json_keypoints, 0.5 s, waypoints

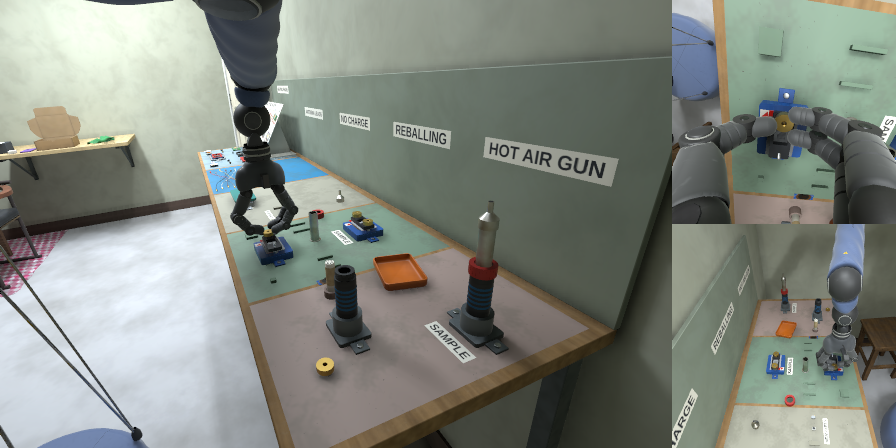R 680 -98 46, -1 1 -100, 100 -5 -1, 12, tips 0 -20 159, 15 14 161, -15 15 161. Base. Camera 465 -853 383, 43 81 -39, 87 -49 -6
{"arm": {"points": [681.1, -98.6, 165.9, 664.1, -96.7, 46.0, 696.5, -98.3, 45.8], "thumb": [0.0, -20.0, 159.1], "index": [15.2, 14.3, 161.2], "middle": [-15.2, 15.5, 161.3]}, "base": [0.0, 0.0, 0.000]}

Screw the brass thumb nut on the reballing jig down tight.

{"arm": {"points": [680.9, -99.5, 164.0, 659.1, -109.3, 44.0, 701.6, -88.4, 43.9], "thumb": [0.0, -26.1, 159.3], "index": [15.2, 23.3, 160.6], "middle": [-15.2, 23.4, 160.8]}}
